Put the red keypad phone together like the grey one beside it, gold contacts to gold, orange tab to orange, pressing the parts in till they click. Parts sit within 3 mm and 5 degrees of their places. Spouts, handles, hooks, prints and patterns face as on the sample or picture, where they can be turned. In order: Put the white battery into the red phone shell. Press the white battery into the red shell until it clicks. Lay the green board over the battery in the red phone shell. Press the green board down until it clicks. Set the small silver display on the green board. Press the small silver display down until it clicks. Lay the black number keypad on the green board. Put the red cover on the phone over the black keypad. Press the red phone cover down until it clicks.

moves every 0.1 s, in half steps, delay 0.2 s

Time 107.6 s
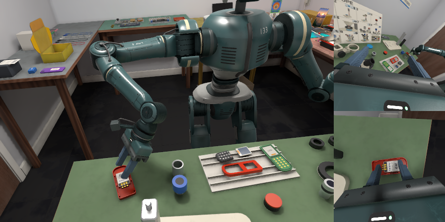C536 R457632352447580471451500587051e441565423 L638572384436519426424475560110e671631454

R542484501500460500500
R542486501498460501500
R539488501498460501500
R539488501500458500500
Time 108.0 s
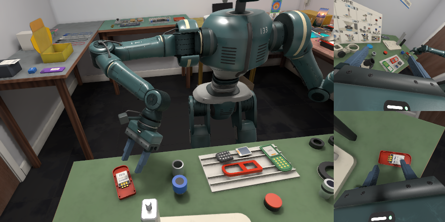C536 R466628352458580457428500570060e438565428 L638572384436519426424475560110e671631454

R540490498500458500500
R541490495500460500500
R538492494500460500500
R538492494499460498500
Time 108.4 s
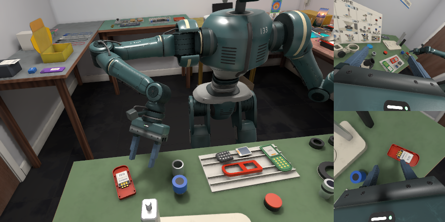C536 R474625352472580446411500546060e437567433 L638572384436519426424475560110e671631454

R538494494499460498500
R539494496500460500500
R540494498500460500500
R541494500500460500500
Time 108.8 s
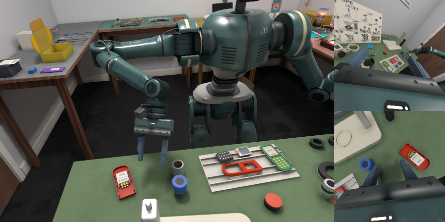C536 R482624351489580441402500519060e436568436 L638572384436519426424475560110e671631454

R540494502500460500500
R541496504500460500500
R543496508500460500500
R543496508500460500500
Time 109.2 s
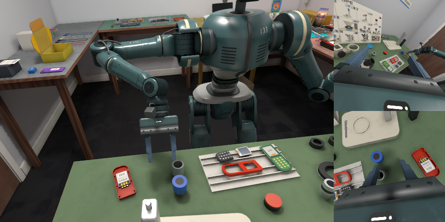C536 R491622351506580440401500490060e436568437 L638572384436519426424475560110e671631454

R544494509500460500500
R543496510499460498500
R544496512499458498500
R545498511500458500500
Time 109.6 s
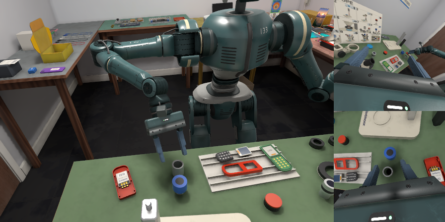C536 R500621352523580444407500462060e436568437 L638572384436519426424475560110e671631454

R545498511498460501500
R545498511498460501500e506486478 Le501500502
R543496510500460500500
R542496509500460500500
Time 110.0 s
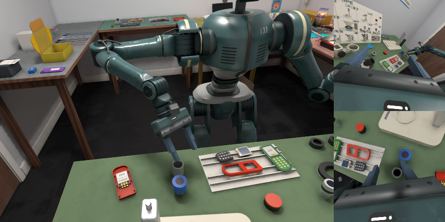C536 R509621355538580453423500437060e437567435 L638572384436519426424475560110e671631454

R542500509500460500500
R541500507500460500500
R541498507500458500500
R540500505498460501500
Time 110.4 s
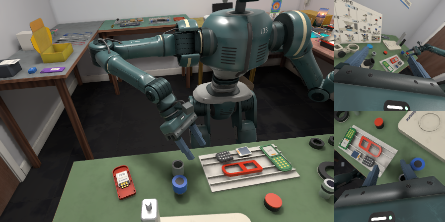C536 R518621357550580466444500417060e438564429 L638572384436519426424475560110e671631454

R525500504498476501500
R508500502500492500500
hold
R500500500
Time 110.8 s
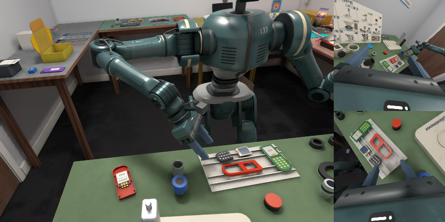C536 R525620358557580480466500406060e441563421 L638572384436520426424475560110e671631454

R503500501500496500500
R517500502500484500500
R530500504500470500500
R540500505500462500500e526490453
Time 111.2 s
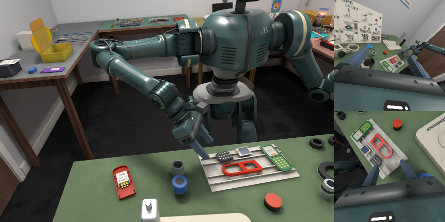C536 R525620358557580480467500405060e441563421 L638572384436519426424475560110e671631454

R541500507498458501500e530488451
R541502507498458501500
R539502508500460500500
R541502507500460500500
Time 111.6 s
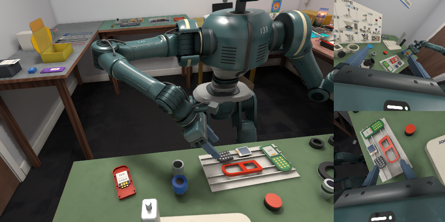C536 R533620359560580495492500400060e446561413 L638572384436519426424475560110e671631454

R540500505500460500500
R539502508500460500500
R538502506500460500500
R540502505500460500500
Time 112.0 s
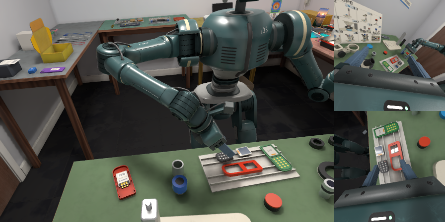C536 R541621361559580513521500402060e453561403 L638572384436519426424475560110e671631454

R540502505498460501500
R539502508498460501500
R536504507500460500500e557500458
R538504506500460500500
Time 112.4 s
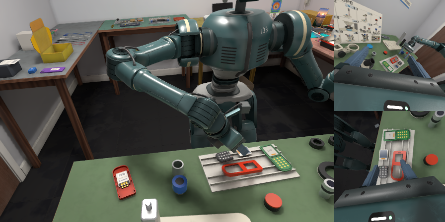C536 R549621362553580529548500412060e463562393 L638572384436520426424475560110e671631454

R538504506500460500500
R538506506500460500500
R538506506500460500500
R538506506498460501500
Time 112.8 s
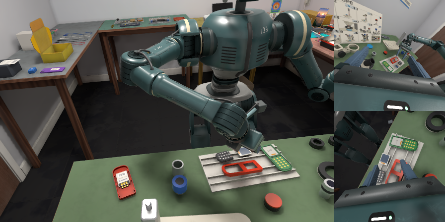C536 R557622363542580543572500430060e475563385 L638572384436520426424475560110e671631454

R537506504498460501500
R537508504500462500500
R537510504500462500500
R537510504498460501500
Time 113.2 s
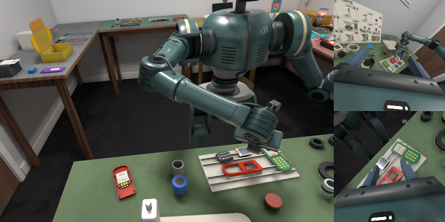C536 R564623364528580553589500454060e490565379 L638572384436520426424475560110e671631454

R537510504498460501500
R538510506500460500500e582502495
R537512504500460500500
R534514504498460501500
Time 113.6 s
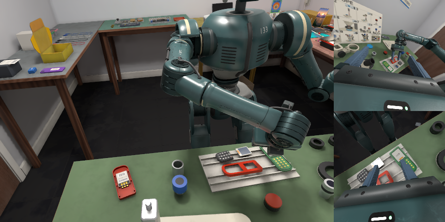C536 R572625365512580559598500481060e506567376 L638572384436520426424475560110e671631454

R535518505498460501500
R532522505500464500500
R527526503500470500500
R517526502500480500500
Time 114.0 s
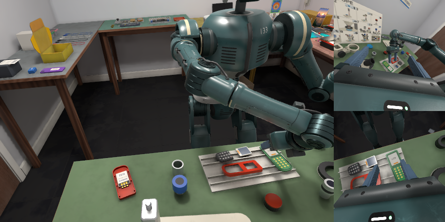C536 R579627366494580560600500510060e523569377 L638572384436520426424475560110e671631454

R509520500497490499500
R504512500497496499500
hold
hold
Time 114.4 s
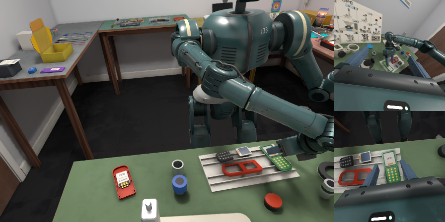C536 R584632366485580558597500525060e533572379 L638572384436520426424475560110e671631454

hold
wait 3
R498512504503500501500
R497522506504500502500
R497526506
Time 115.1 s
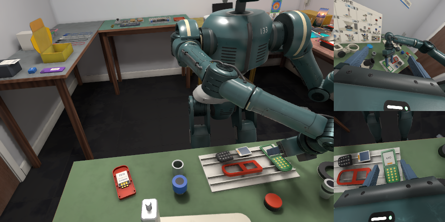C536 R584633367485580557597500526060e533572379 L638572384436519426424475560110e671631454

R498524505
R499520503
R500516500
hold
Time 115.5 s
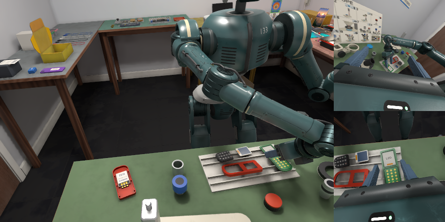C536 R583637368484579559597501526060e534575379 L638572384436519426424475560110e671631454

R500504500
hold
R500500500502500499483
R500500500
hold
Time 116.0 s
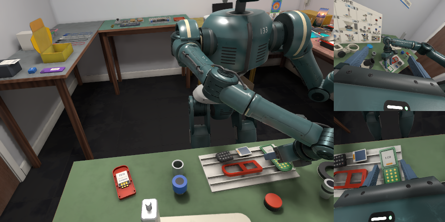C536 R583639368484579559597501526060e534577380 L638572384436519426424475560110e671631454

hold
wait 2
R500500500498500501495
hold
R500500500500500500500
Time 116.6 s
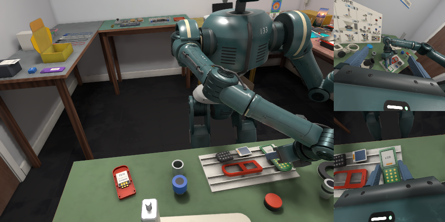C536 R583639368484579559597500526047e534577380 L638572384436519426424475560110e671631454

hold
hold
R500488500
R497474499
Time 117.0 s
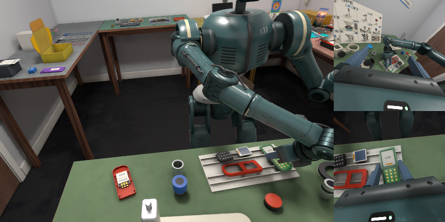C536 R583639368484579559597501526047e534577380 L638572384436519426424475560110e671631454

R490458499500506500500
R481448499500514500500
R464446497500526500500
R450450496502534499500
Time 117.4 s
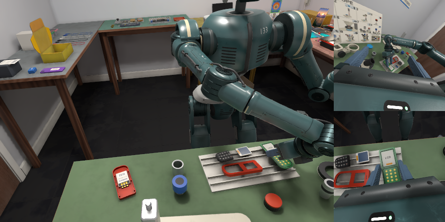C536 R583635368484579559597501525047e532574379 L638572384436519426424475560110e671631454

R441460494502540499500e398468491
R443468493502540499500
R444476495501540502500
R444480495500540500500
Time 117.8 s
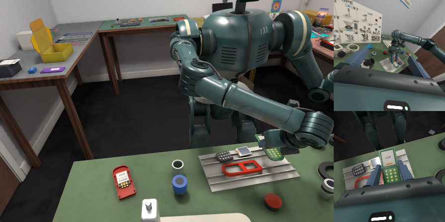C536 R573625367498579561600500502047e514567376 L638572384436519426424475560110e671631454

R443482493502540499500
R440484492502540499500
R441488494500540500500
R441488494500540500500
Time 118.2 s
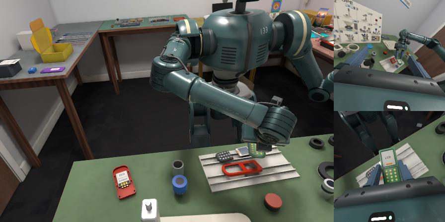C536 R562620366516579559596500473047e494564378 L638572384436519426424475560110e671631454

R443490493500540500500e422488537
R442492491502540499500e425486543
R440494492500540500500e427492546
R441494494500538500500
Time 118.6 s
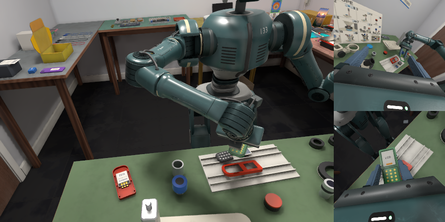C536 R550618365532579552585500447047e476562385 L638572384436519426424475560110e671631454

R443494493500538500500
R442496491501540502500
R440496492501540502500
R440496492500540500500
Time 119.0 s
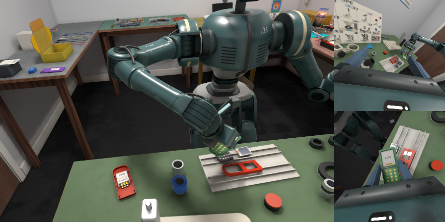C536 R538617363546579541566500425047e461561395 L638572384436519426424475560110e671631454

R440498492500540500500
R440500492500540500500
R440502492500538500500
R440502492500538500500
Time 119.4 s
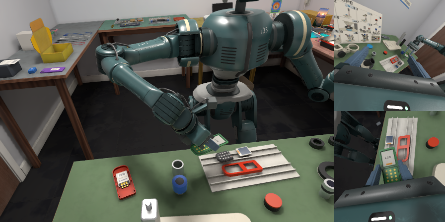C536 R525616361555579526542500409047e450562407 L638572384436519426424475560110e671631454

R440502492500540500500
R440502492500540500500
R439504491500540500500
R439504491500540500500
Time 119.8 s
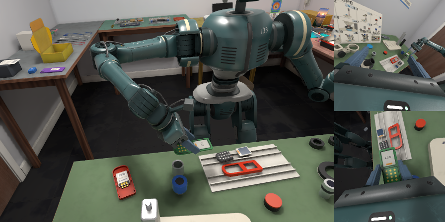C536 R513616360560579509514500401047e442564419 L638572384436519426424475560110e671631454

R440506492500540500500
R439506493500540500500
R439508493500540500500
R438510492500540500500
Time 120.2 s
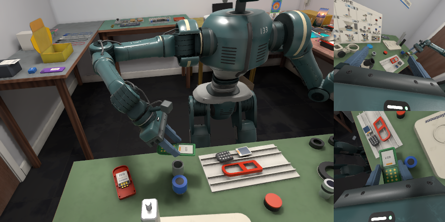C536 R501617358560579491485500401047e437567432 L638572384436519426424475560110e671631454

R438510492500540500500
R440510492500540500500
R440512492500540500500
R439516493500540500500
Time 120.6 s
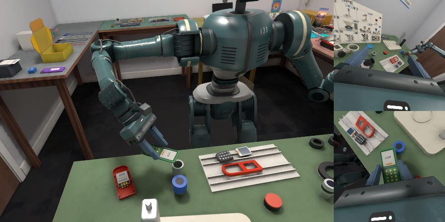C536 R488619357555579474458500409047e435569442 L638572384436519426424475560110e671631454

R439518493500540500500e499514535
R439520493500540500500e502512531
R438524492500540500500e501512530
R436528493500540500500
